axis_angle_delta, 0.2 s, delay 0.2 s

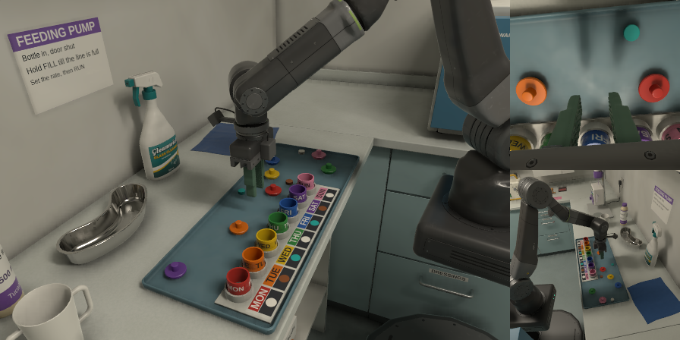R 478 272 943, -1 0 -100, 15 -99 0, 27. Camera 72 831 1371, 51 -71 -49, -83 -56 -5

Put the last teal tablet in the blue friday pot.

position: 6.3 -3.4 -1.6; rotation: -0.33 -0.94 -0.04 0.3
